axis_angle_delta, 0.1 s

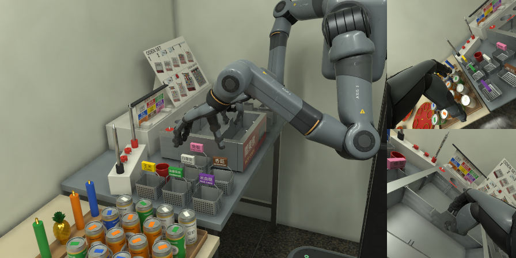R 483 -63 145, 10 -1 -99, 99 4 10, 20, tips 16 29 123, 25 65 125, 6 65 125, -13 40 67. L 397 428 288, 0 0 -100, -100 0 0, 96, tips 17 13 122, 29 -106 123, 6 -107 125, -18 -107 121. Base. Camera 3 1278 741, 40 -82 -40, -91 -42 -5

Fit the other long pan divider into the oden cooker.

right position: 0.1 -1.1 1.8; rotation: 0.16 0.08 -0.98 2.8; gripper: 1.5; thumb: 0.1 0.4 0.0; index: 0.0 -0.4 -0.1; middle: 0.0 -0.3 -0.1; ring: 0.0 0.0 0.0
left thumb: 0.0 0.0 0.0; index: 0.0 0.0 0.0; middle: 0.0 0.0 0.0; ring: 0.0 0.0 0.0
base: 0.0 0.0 0.0
